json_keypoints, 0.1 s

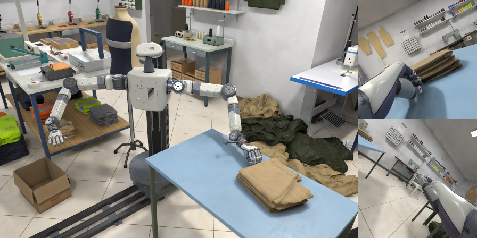R 602 -406 744, 48 39 -79, 61 51 61, 30, tips 56 104 75, 27 144 97, 4 154 102, -17 142 101, -40 124 84. L 509 752 743, 63 34 -70, -49 -52 -70, 0, tips 15 -37 125, 21 -48 123, 4 -52 124, -13 -50 119, -32 -53 107. Base. Camera 1896 626 1725, -87 -19 -46, -22 98 0
{"right": {"points": [545.2, -453.1, 838.6, 587.1, -419.0, 728.5, 617.4, -393.8, 759.2], "thumb": [55.9, 103.6, 74.8], "index": [26.6, 143.7, 96.8], "middle": [4.3, 153.5, 102.1], "ring": [-17.1, 142.0, 101.3], "little": [-40.1, 124.3, 83.7]}, "left": {"points": [433.2, 710.9, 827.2, 503.6, 746.9, 736.4, 513.5, 757.2, 750.4], "thumb": [14.6, -36.9, 124.6], "index": [20.6, -48.3, 122.8], "middle": [4.3, -52.0, 123.6], "ring": [-12.6, -50.1, 119.4], "little": [-32.4, -52.6, 106.7]}, "base": [0.0, 0.0, 0.000]}

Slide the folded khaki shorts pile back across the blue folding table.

{"right": {"points": [545.3, -453.2, 838.5, 587.1, -419.2, 728.4, 617.5, -393.8, 759.2], "thumb": [57.0, 103.3, 75.0], "index": [26.6, 143.6, 96.6], "middle": [4.2, 153.4, 101.9], "ring": [-17.5, 145.2, 96.8], "little": [-40.4, 124.2, 84.3]}, "left": {"points": [432.1, 716.3, 827.2, 502.3, 752.7, 736.3, 512.2, 763.2, 750.5], "thumb": [15.0, -38.1, 124.3], "index": [21.0, -46.8, 121.9], "middle": [4.2, -51.4, 123.5], "ring": [-12.6, -51.1, 119.9], "little": [-35.6, -50.1, 105.8]}}
